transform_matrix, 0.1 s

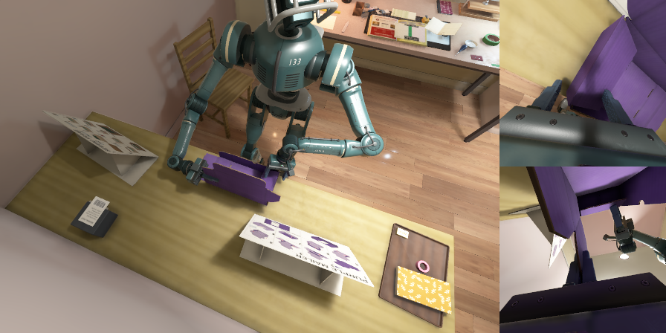R 549 -108 121, 1 100 2, -100 1 0, 3. L 418 118 60, 30 -12 -95, 32 -92 22, 76. Base. Camera 854 187 1007, -41 -18 -89, -38 93 -2
right matrix: 0.002 -1.000 0.005 0.549 0.023 0.006 1.000 -0.108 -1.000 -0.002 0.023 0.121; gripper: 0.003
left matrix: 0.899 0.325 0.295 0.418 0.372 -0.920 -0.121 0.118 0.232 0.219 -0.948 0.060; gripper: 0.076
base: 0.000 0.000 0.000

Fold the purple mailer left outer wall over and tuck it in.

right matrix: -0.001 -1.000 0.006 0.549 0.012 0.006 1.000 -0.108 -1.000 0.001 0.012 0.118; gripper: 0.000
left matrix: 0.948 0.075 0.310 0.429 0.103 -0.992 -0.076 0.117 0.301 0.104 -0.948 0.062; gripper: 0.073
